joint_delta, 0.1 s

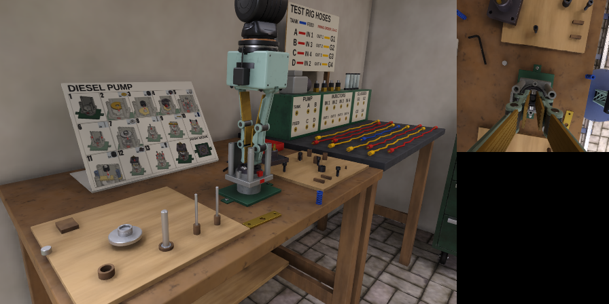R joints 7 24 128 0 26 81, 606 -73 92, 4 0 -100, -100 -3 -4, 14. Torso joints 50. Camera 141 435 283, 71 -65 -26, -68 -74 1

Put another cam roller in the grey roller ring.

R501504504501488498499
